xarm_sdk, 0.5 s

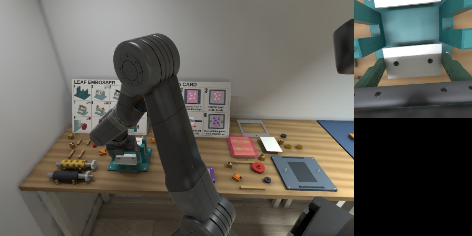R 507 19 75, 14 -13 -98, -68 -73 0, 99. Base. Camera -102 252 693, 63 -54 -56, -65 -76 0
arm.set_servo_cartesian([506.5, 18.6, 75.2, -180.0, -10.8, -42.8])
arm.set_gripper_position(764)
base.move(0.0, 0.0, 0.0)

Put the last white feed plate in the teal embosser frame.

arm.set_servo_cartesian([505.9, 19.5, 71.2, -180.1, -11.3, -42.7])
arm.set_gripper_position(850)
